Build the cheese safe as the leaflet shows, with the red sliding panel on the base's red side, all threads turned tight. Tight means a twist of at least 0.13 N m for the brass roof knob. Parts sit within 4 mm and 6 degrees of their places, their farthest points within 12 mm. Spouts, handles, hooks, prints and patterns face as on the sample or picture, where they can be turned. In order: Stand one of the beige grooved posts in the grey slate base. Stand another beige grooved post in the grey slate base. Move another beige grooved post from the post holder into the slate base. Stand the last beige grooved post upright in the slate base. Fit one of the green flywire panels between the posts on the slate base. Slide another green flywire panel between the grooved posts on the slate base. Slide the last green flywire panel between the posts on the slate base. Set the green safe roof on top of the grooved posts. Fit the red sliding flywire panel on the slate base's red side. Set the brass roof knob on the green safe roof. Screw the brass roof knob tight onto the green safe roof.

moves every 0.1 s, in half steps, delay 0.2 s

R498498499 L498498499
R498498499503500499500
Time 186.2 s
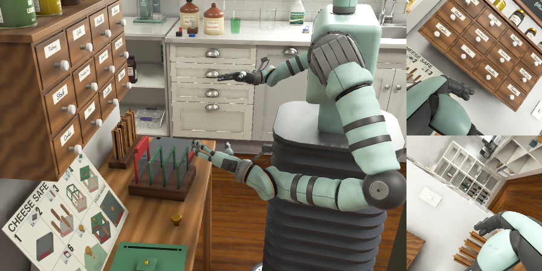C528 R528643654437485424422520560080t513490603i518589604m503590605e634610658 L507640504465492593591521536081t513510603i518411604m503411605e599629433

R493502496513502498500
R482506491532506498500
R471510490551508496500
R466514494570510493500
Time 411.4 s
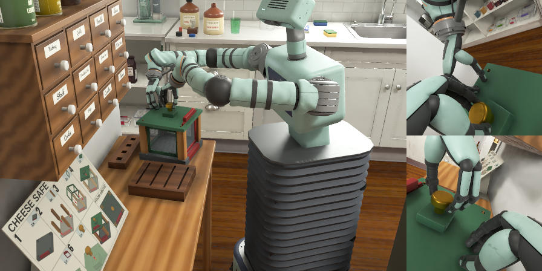C528 R455667638529594483452499412014t512526605i518552605m504553605e513636705 L468660622500600499556499417025t513478604i518439605m503441604e514618538

Rm499502502 L499498502501604498500t501480494i499516496m500505499
L502498501503568499500t500488497i499511498m500502500
Rm499502503 L504498500502526501500t498491498i499509498m501500500
Lt498494499i500507499m501499500
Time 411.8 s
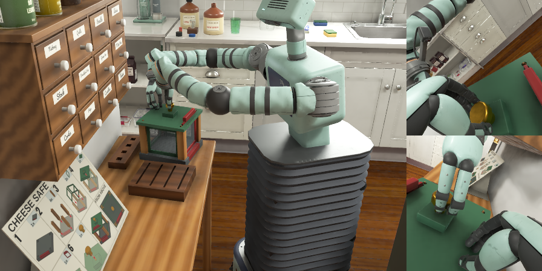C528 R455667638529594483452499412014t512526605i518552605m504553605e513636705 L468660623500600500492500400026t514479604i518440606m503442604e516623552

Lt498496499i500505499
Lt499497499m500499500
Lt500495499i499507499m500501500
Lt500492498i499508498
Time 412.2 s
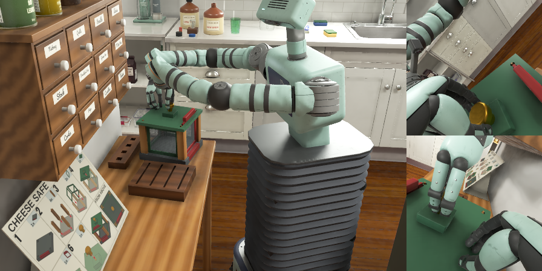C528 R455667638529594483452499412014t512526605i518552605m503553605e513636705 L468659623500600500487500401028t512481604i518439606m504440605e517622553

L502498497t501487497i499511497m500503499
hold
Lm500503499
Lt501485496i499513497m500504499
Lt502482495i499515496m500505499
Rm500502502 Lt502480494i499516495
hold
Lt502483495i500515496e502508508
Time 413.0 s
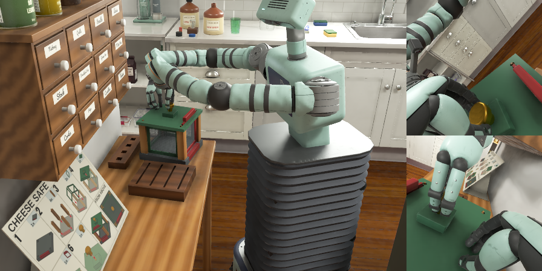C528 R455667638529594483452499412014t512526605i518552605m503553605e513636705 L468660623500600500487500401026t512479604i518440605m503441605e517622553

Lt501491498i500507498m500502499
L501498498500496500500t500501500i499500500m500501500
Li499499500m500499500
L502498497500496500500t500502500i500499500m500498500
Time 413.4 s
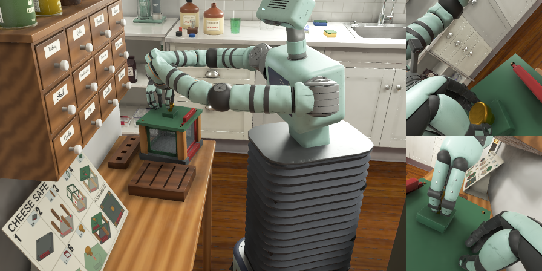C528 R455667638529594483452499412014t512526605i518552605m504553605e513636705 L468660622500600500488500401028t512481604i518438605m503441605e517624553

L501498498500470500500t500502500i500499500m500498500e492500463
L502498497500426500500i500499500m500498500
Rm499503501 L503498495500398500500i500499500
L505498496502390501500t500501500i500499500
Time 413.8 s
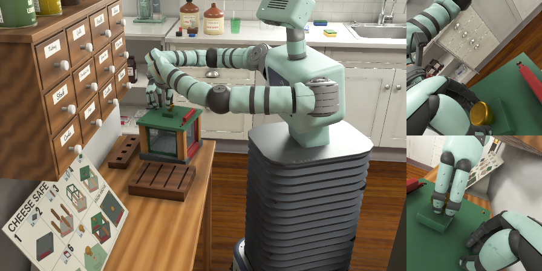C528 R455667638529594483452499412013t512526605i518552605m504552605e513636705 L467660622500600499516499401032t512482604i518437606m503439605e515623543

L507498500503390499500
L506496501503390499500
L503496502503388499500
Rm500503503 L503496499500386500500
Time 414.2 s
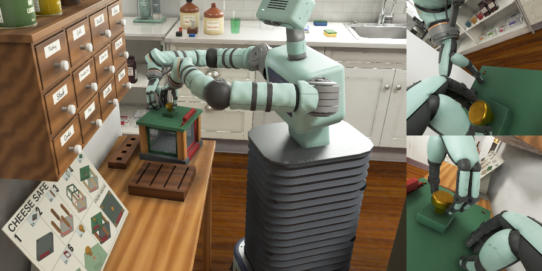C528 R455667638529594483452499412014t512526605i518552605m503553605e513636705 L468660622500600500589500455034t512483604i518435606m503438605e515611540

Rm500502503 L503496499500412500500t500501500i500501500m500499500
L502496501499458502500
Li500501500
Rm499502502 Lt500501500
